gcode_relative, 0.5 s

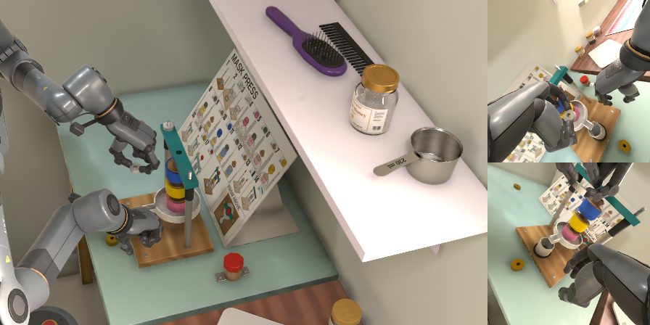R 358 -140 81, 0 0 -100, 91 42 0, 29, tips 16 24 123, 26 70 125, 6 69 124, -13 40 67. L 385 -26 200, 0 0 -100, -88 47 0, 8, tips 17 -29 107, 25 -62 109, 6 -45 65, -13 -42 58. Base. Camera 139 -1202 1350, 29 67 -68, 94 -32 8

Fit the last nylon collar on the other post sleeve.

T2 G91 G1 X58.9 Y-61.8 Z58.5 A0.1 B-0.1 C-10.7 S4.3
